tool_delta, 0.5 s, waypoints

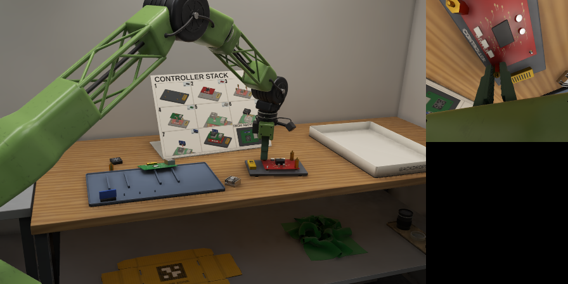R 180 557 1413, -2 100 0, -13 0 -99, 13. Base. Camera 1402, 1 33 94, 100 -2 0

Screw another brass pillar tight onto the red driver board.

R500500500500501580493
